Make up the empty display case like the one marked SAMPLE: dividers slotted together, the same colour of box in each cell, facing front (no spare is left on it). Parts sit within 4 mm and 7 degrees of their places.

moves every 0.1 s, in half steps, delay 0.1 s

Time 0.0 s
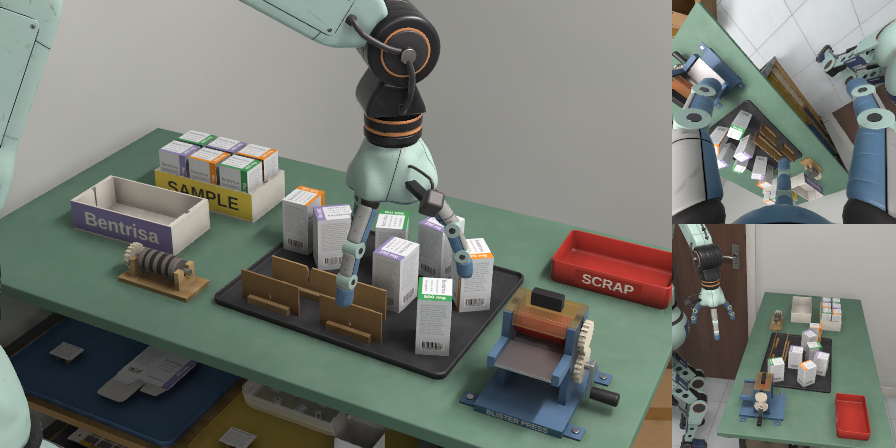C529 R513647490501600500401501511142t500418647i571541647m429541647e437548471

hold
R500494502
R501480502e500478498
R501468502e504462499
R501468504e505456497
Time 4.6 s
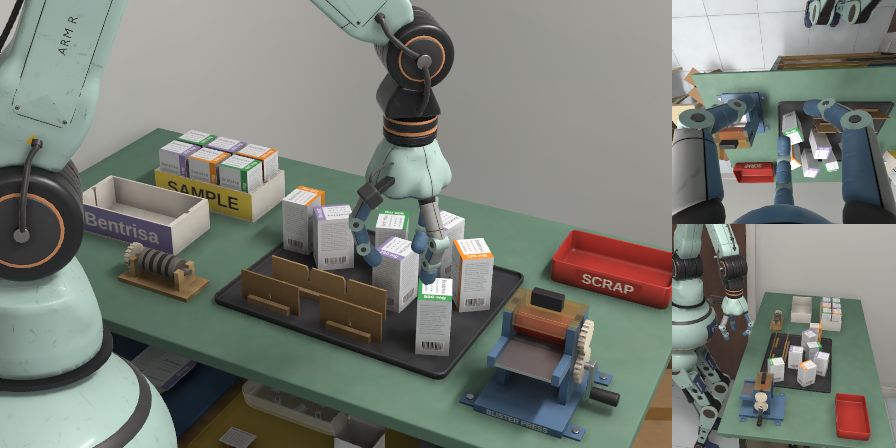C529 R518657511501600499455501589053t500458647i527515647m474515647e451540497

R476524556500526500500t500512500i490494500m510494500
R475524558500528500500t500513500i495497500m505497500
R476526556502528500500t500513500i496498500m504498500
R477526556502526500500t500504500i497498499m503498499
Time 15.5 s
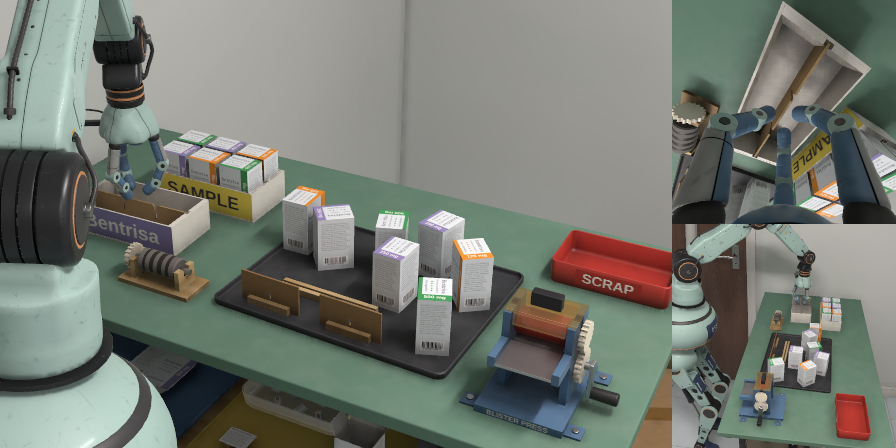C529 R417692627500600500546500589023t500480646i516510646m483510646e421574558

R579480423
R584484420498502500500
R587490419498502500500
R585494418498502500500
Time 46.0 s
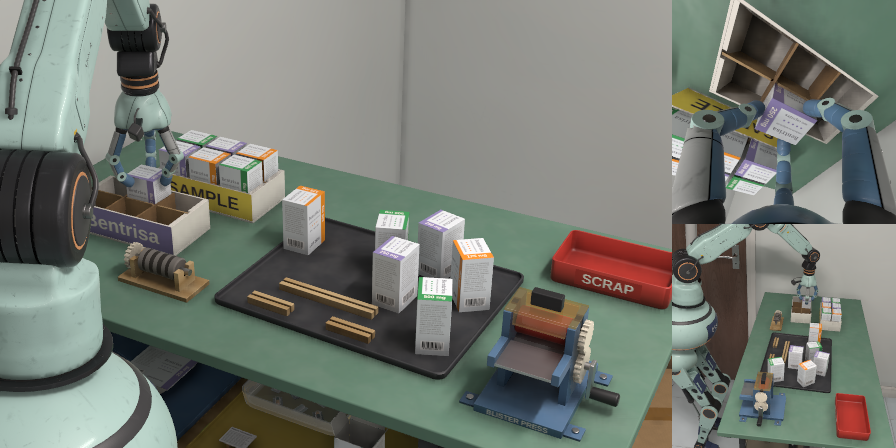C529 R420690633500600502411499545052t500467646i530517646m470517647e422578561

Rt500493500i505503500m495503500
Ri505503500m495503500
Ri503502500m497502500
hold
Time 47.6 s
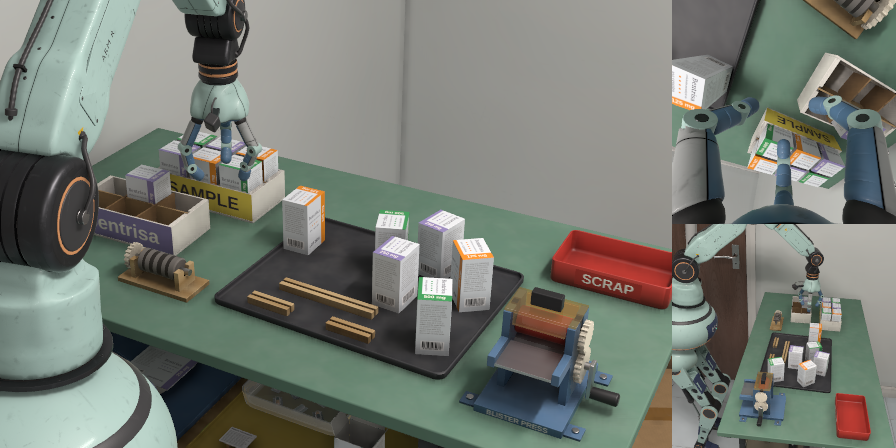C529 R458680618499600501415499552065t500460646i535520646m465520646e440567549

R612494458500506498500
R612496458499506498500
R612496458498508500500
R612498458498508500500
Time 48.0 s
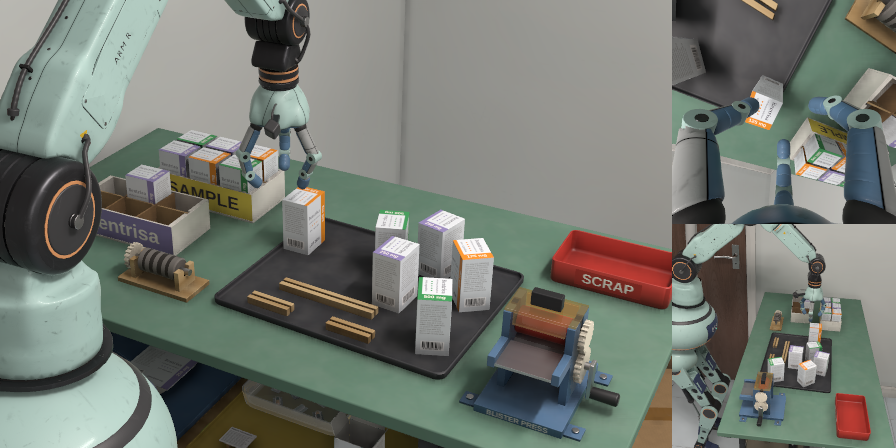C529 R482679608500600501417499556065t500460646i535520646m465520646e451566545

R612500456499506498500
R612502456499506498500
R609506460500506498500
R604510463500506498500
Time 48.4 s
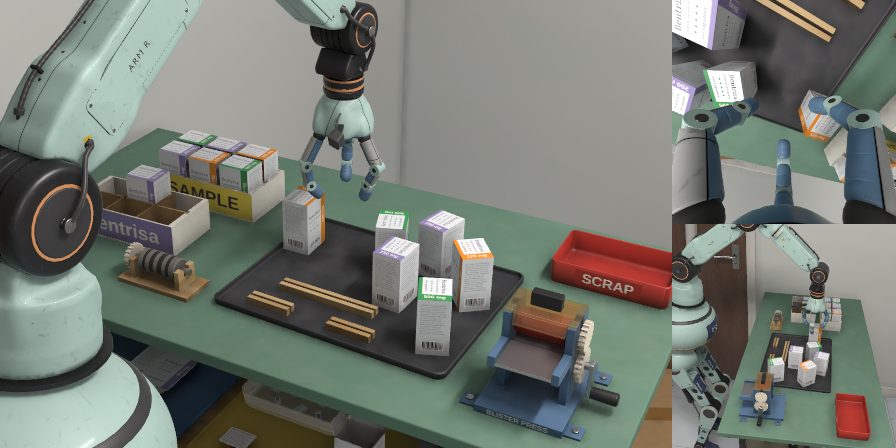C529 R507679599500600501420500560065t500460646i535520646m465520646e462570541

R583514467500506500500
R555518479
R527516490499502498500
hold
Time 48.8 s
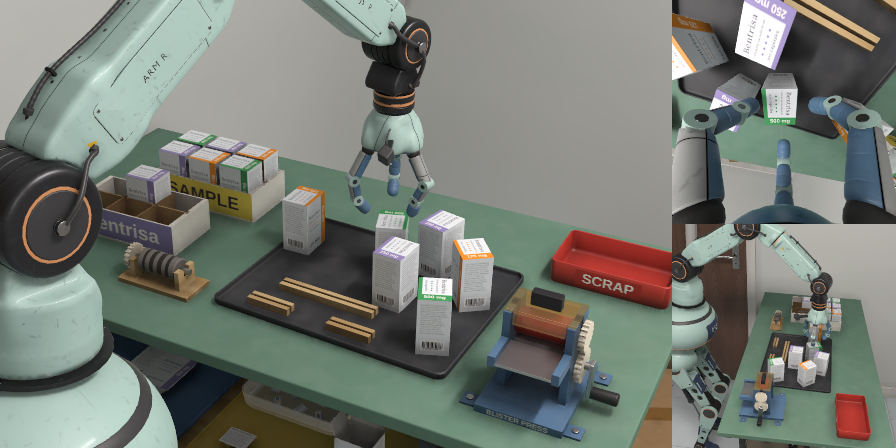C529 R520683593500600500422500563065t500460646i535520646m465520646e469574539

hold
hold
R500500500
R500508500t500498500i502501500m499501500
R502522500502500500500
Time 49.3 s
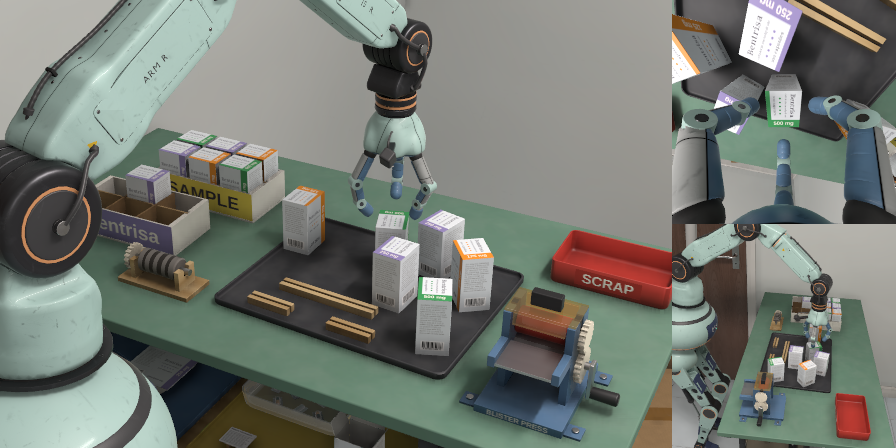C529 R520683593501600500422501563065t500460646i535520646m465520646e469575540

R502530500
R500532498m499501500
R498524500
R500512500
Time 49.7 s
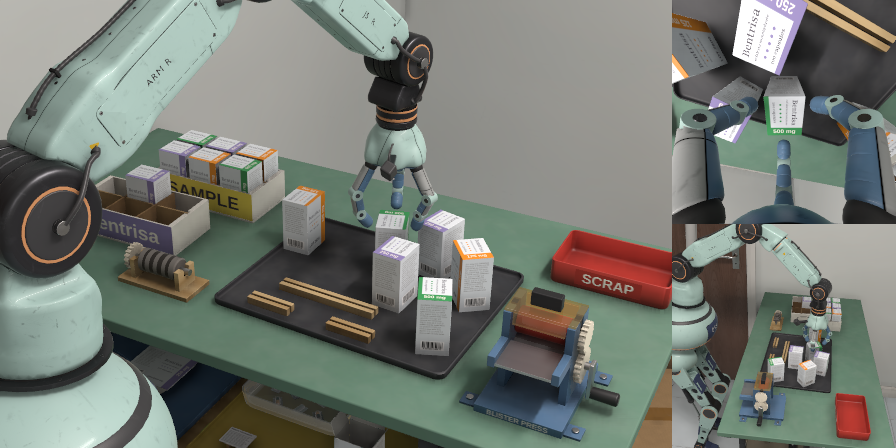C529 R520689593501600501422500563068t500458646i537521646m464521646e471578541

hold
hold
hold
Rt500511500i490495500m510494500
hold
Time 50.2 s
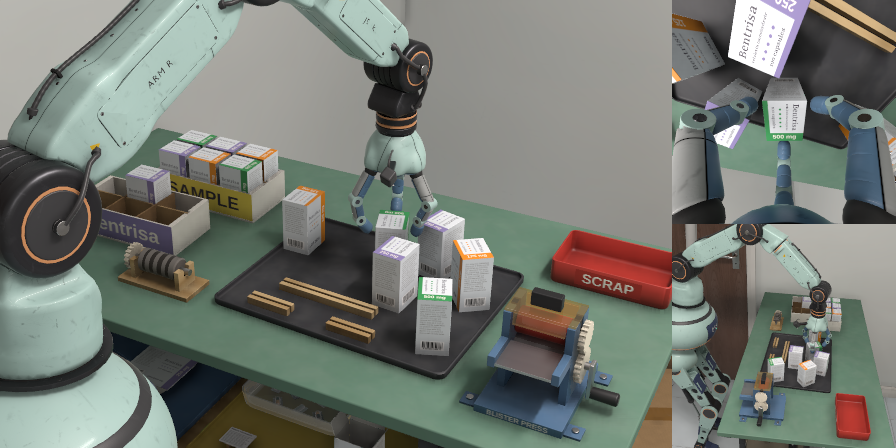C529 R520690593501600501422500563065t500460646i535520646m465520646e471578541

Rt500511500i490495500m510494500
Rt500501500i498499500m502499500
Rt500503499i495497498m506497498
Rt500506498i490494497m510494496
R498492500t500508497i490494496
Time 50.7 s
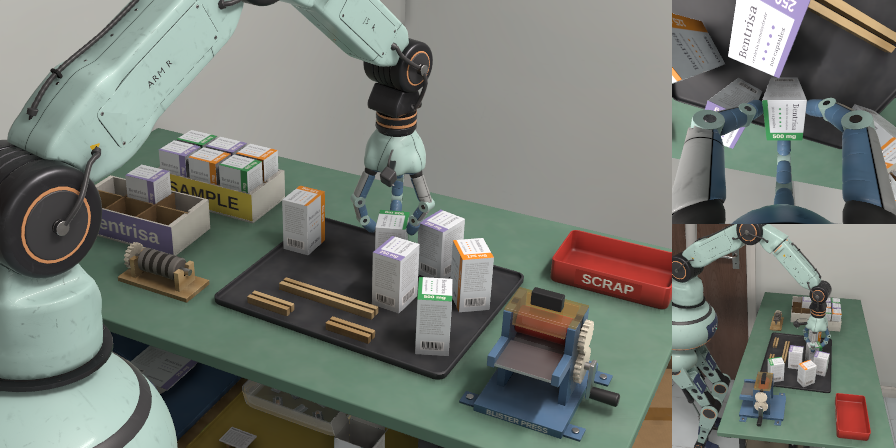C529 R520690593501600501422500563052t500467646i530517646m471517647e471578541

R498474500
R484452504500508500500t500507498i491495497
R463430509498522500500
R438420517498536500500
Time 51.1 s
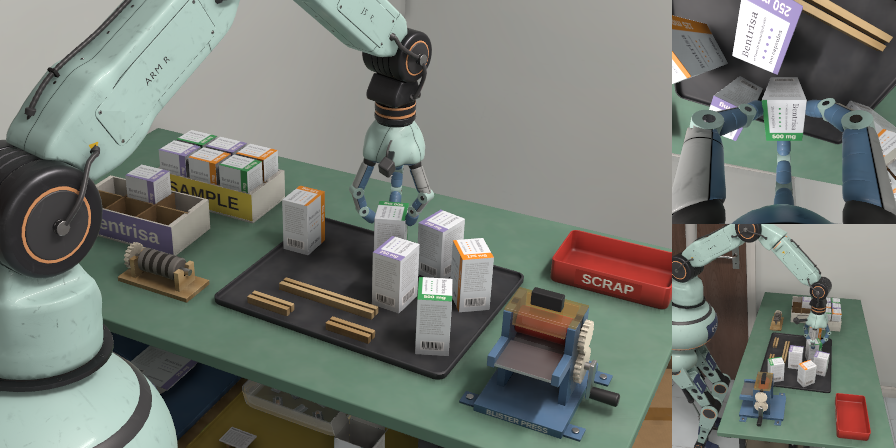C529 R518683594501600501425500566050t500467646i529517646m471516646e467572539

R414424521496550499500
R399438524496558499500
R392448526497562497500
R388458527497564497500
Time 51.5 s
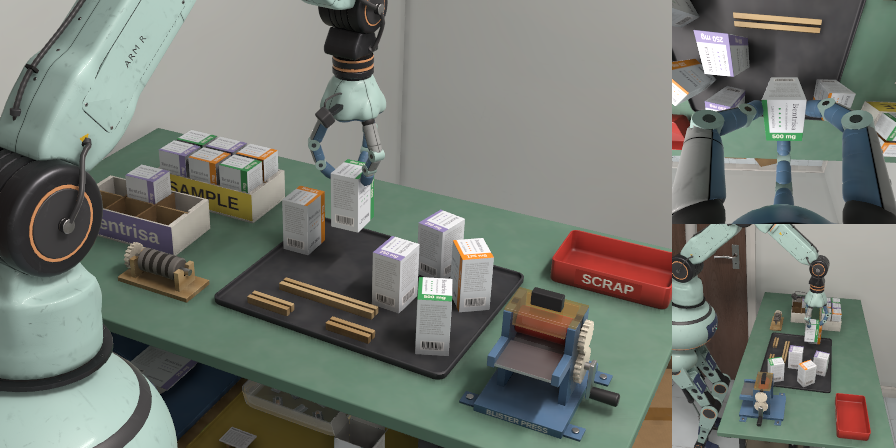C529 R499668599502600499455502589050t500467646i529517646m472516646e454561537

R383466528497566497500
R385472529497568497500
R383476528497568497500
R381480530497568497500
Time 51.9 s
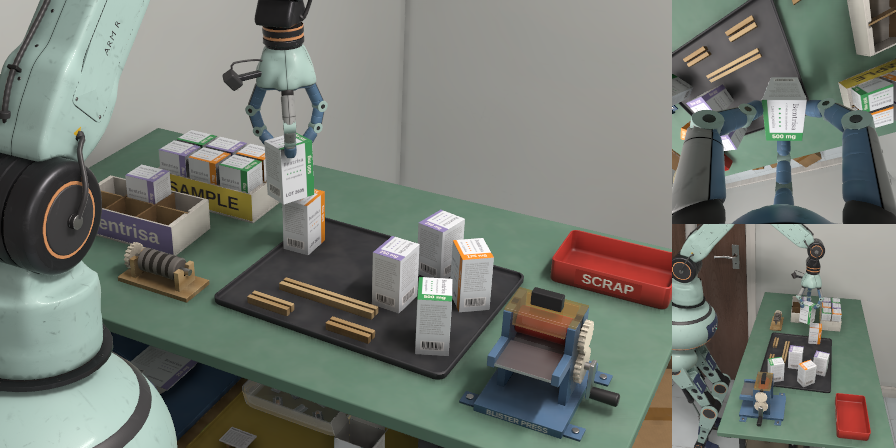C529 R474661605504600495503505600050t500467646i529517646m472516646e442556538

R381486530497568495500
R383492528497568495500
R382498528500570494500
R385508529500568494500
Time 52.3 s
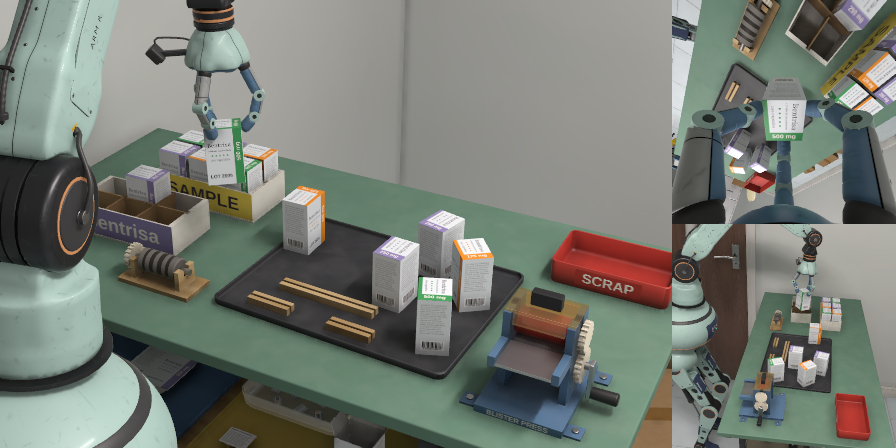C529 R448658611504600492552505585050t500467646i529517646m472516646e431556541

R392520526500562494500
R416528522499550496500
R451530512499530498500
R478524505500514500500i492494497
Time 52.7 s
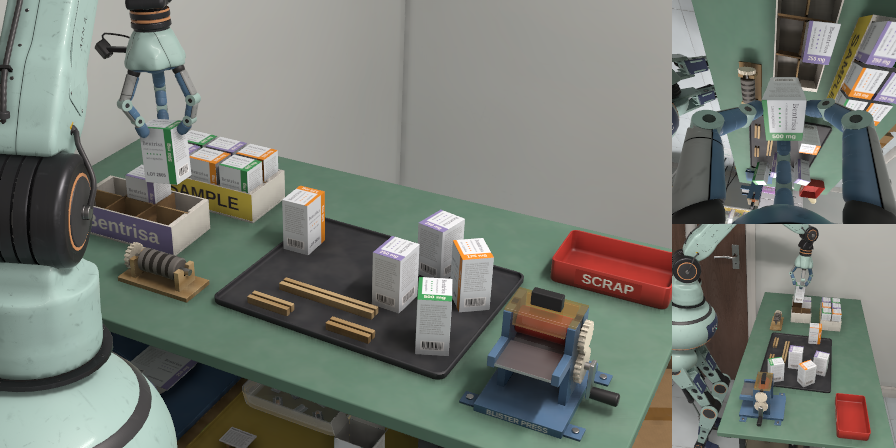C529 R428662617505599489582502558050t500467646i529517646m472516646e424561547

hold
hold
hold
R502516500500500500500
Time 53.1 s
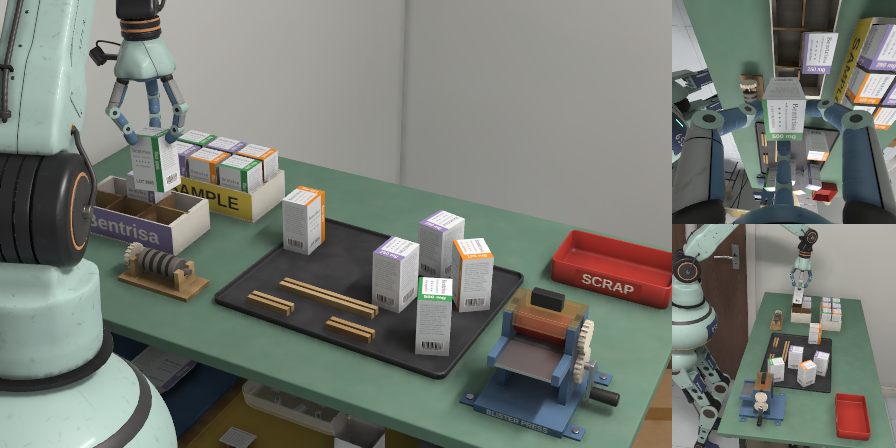C529 R426665617505599489584502555050t500467646i529516646m472516646e423561548

R502530499499502498500
R502540499
R500542500
R500536500
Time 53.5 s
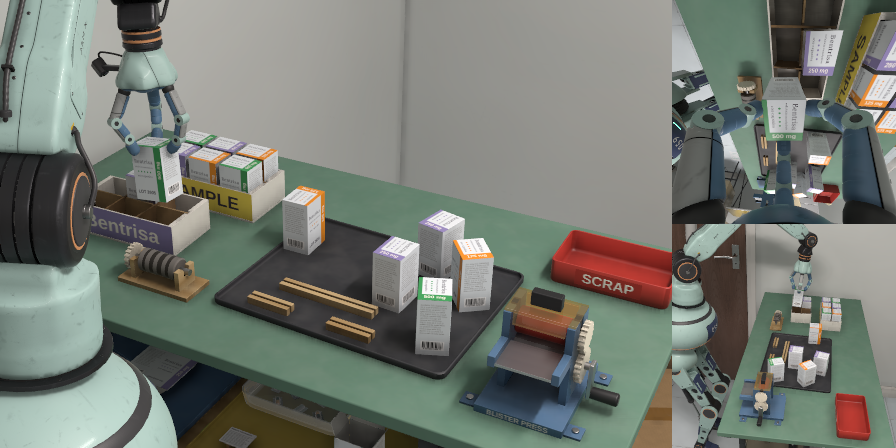C529 R427671617506599488584502554050t500467646i529516646m472516646e423565551

R500526500
R500516500
R500512500
R500506502
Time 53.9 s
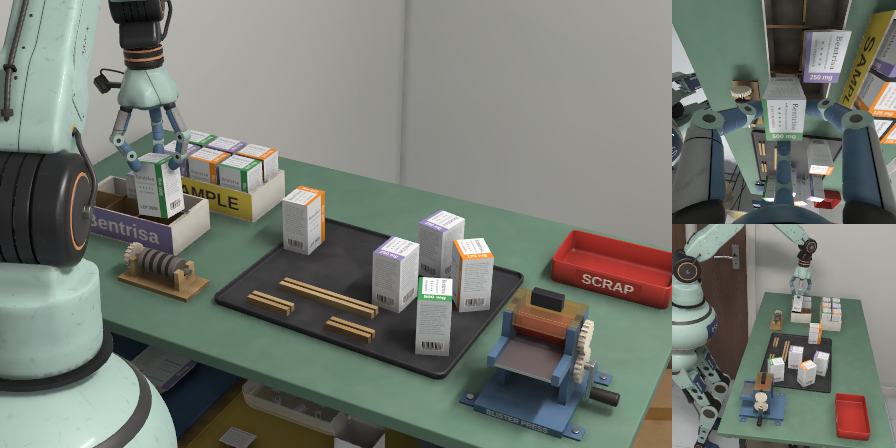C529 R427677617506599488584502554050t500467646i529516646m472516646e423567552

R499504506
R499506504
R500508500
R503514495505500503500
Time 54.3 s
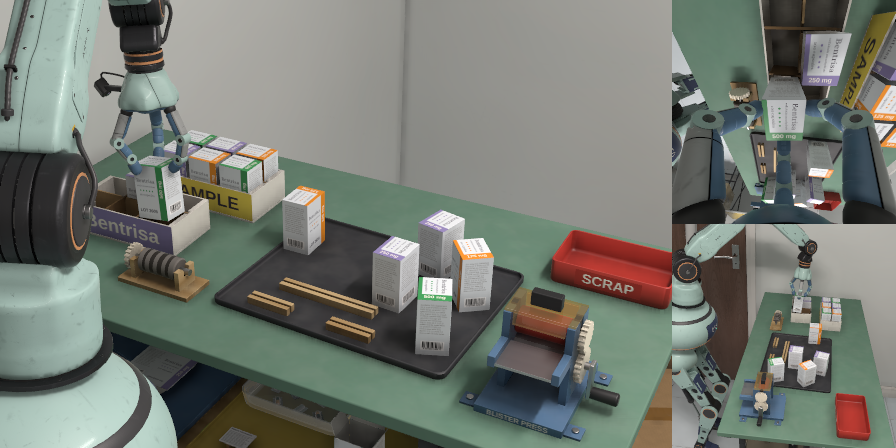C529 R427678618506599488584502554050t500467646i529516646m472516646e423568553

R505520489511500505500
R506524483513500505500
R506526485515500506500
R504526491511500505500
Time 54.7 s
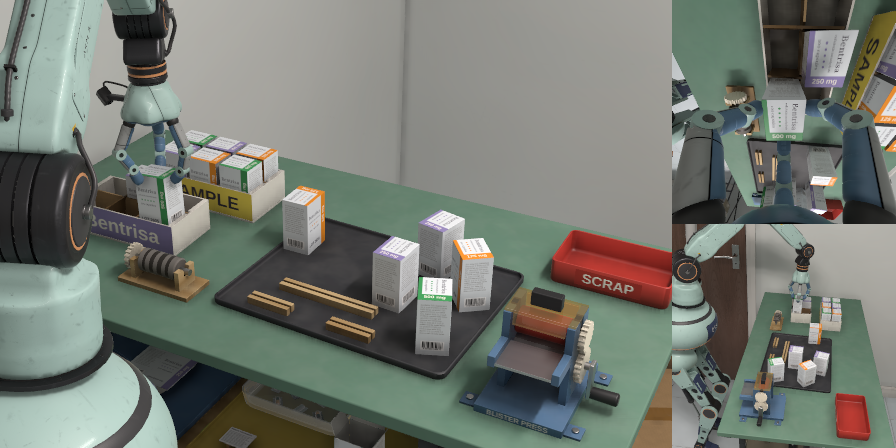C529 R428683615502600496584501554050t500467646i529516646m472516646e425565551

R504524493507500504500
R501528496
R500528500
R500518500
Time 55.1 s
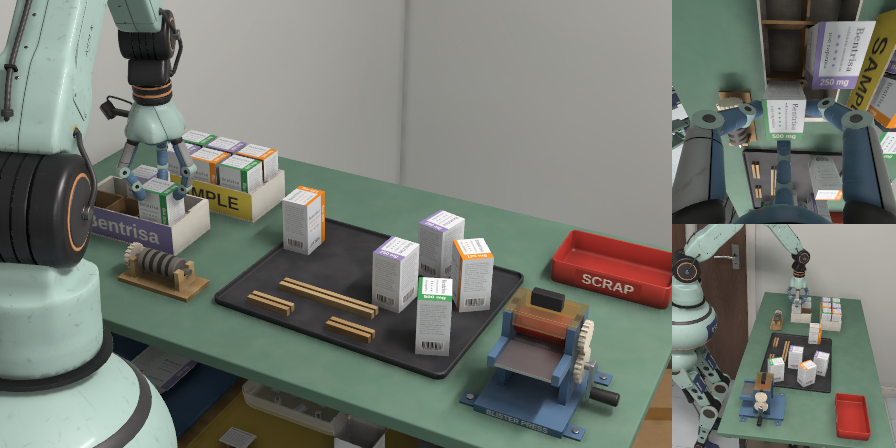C529 R428689614500600500584500554050t500467646i529516646m472516646e426567552

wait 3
Rt500506498i493496498m506496498
Rt500502500i498499500m502499500
Rt500499500i501500500m499501500
Rt500497500i503501500m497502500
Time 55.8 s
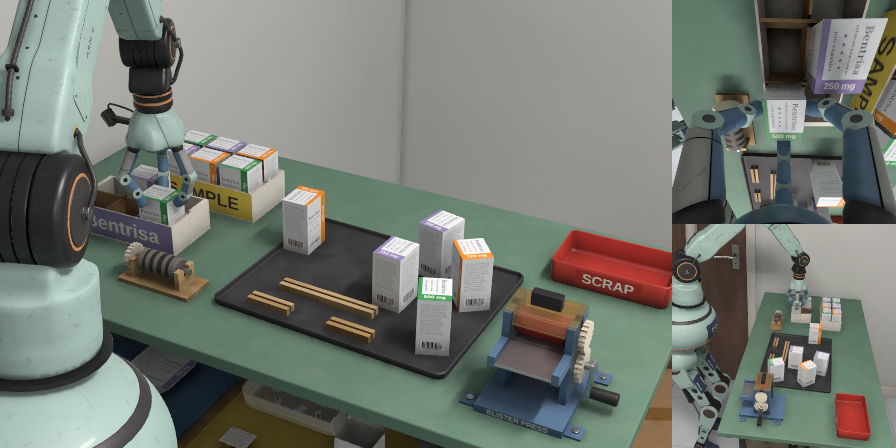C529 R428690614500600500584500554052t500466646i530517646m471517646e426567552

Rt500495500i504502500m496502500
Rt500494500i505503500m494503500
hold
Ri502502500
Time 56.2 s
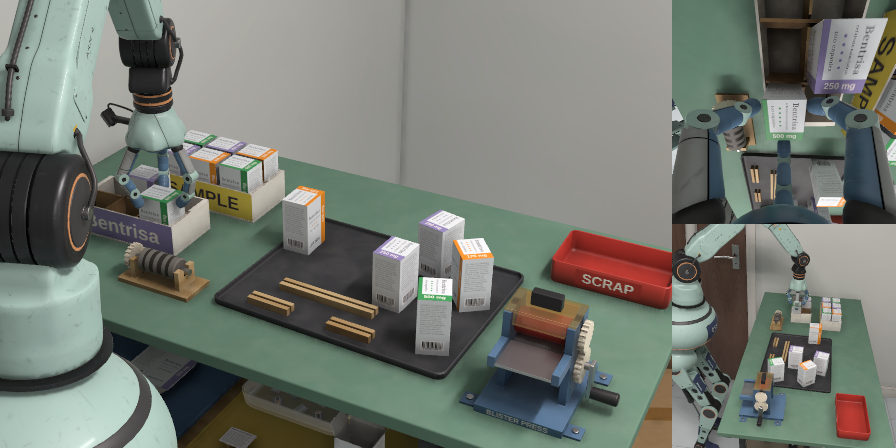C529 R428690614500600500584500554063t500460646i535519646m466519646e426567552

R500498500
R500484500
R502470499
R513470491
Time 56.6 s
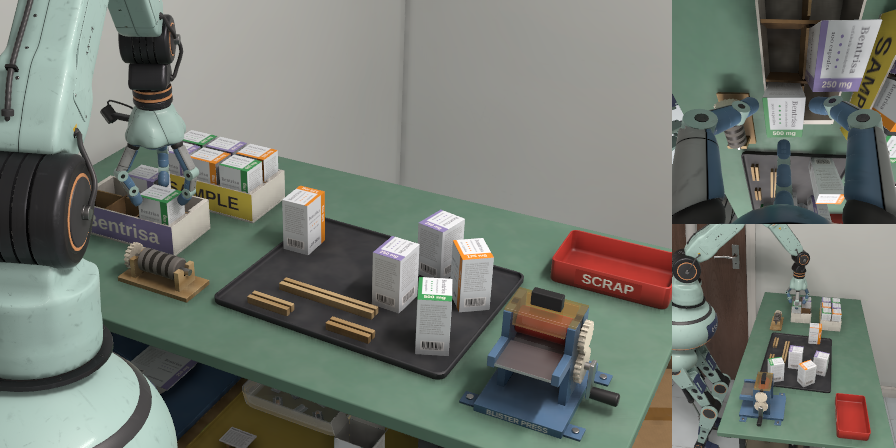C529 R428687614500600500584500555065t500459646i535520646m465520646e426565551

R529476483
R557482463500502500500
R582486446500504500500
R599488436500506500500
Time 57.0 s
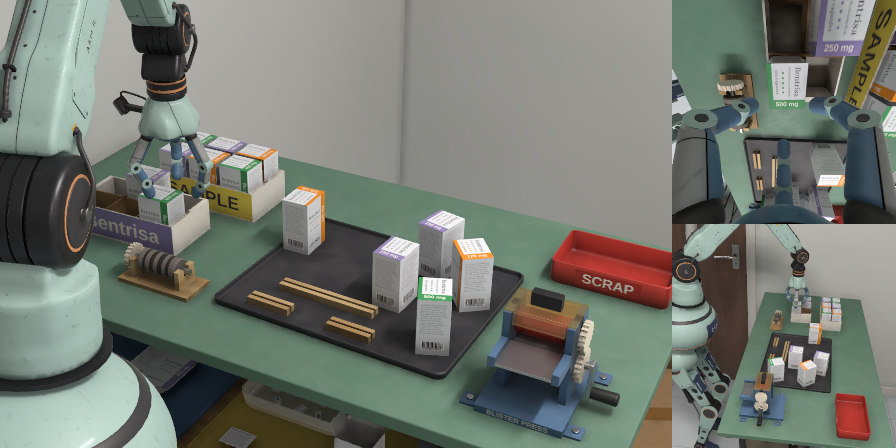C529 R439683607500600501585500553066t500459646i535520646m465520646e431560545

R604490433
R602490433498504500500
R602492433499504498500
R602494433499504498500
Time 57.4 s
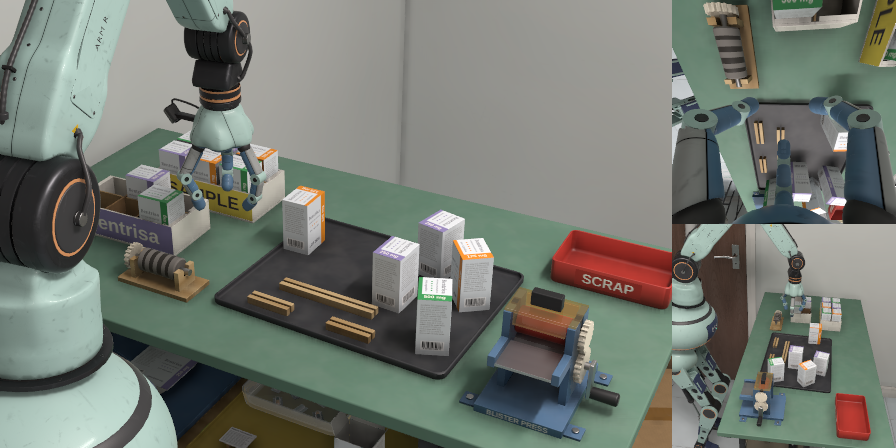C529 R461681592500600501586500551066t500459646i535520646m465520646e441555536

R604494433498504500500
R604494433498506500500
R604494432
R602496431499504498500
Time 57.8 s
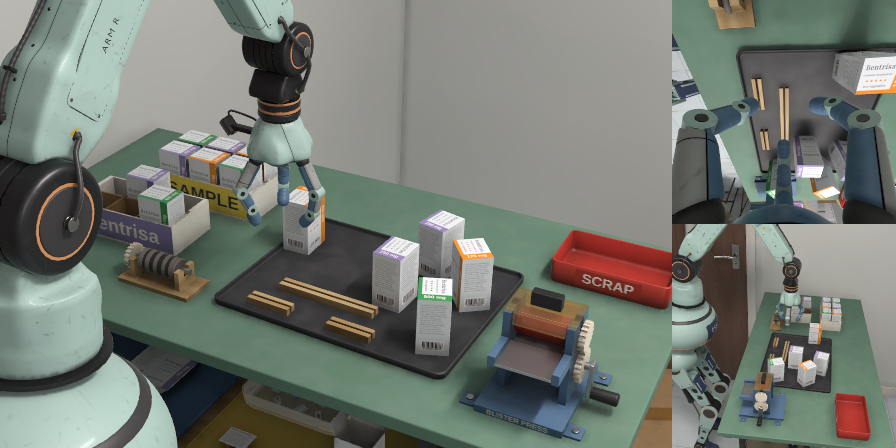C529 R484679577500600501588500548066t500459646i535520646m465520646e450553529

R602498433500504498500
R603500435500504498500
R604500433499504498500
R604500433498506500500
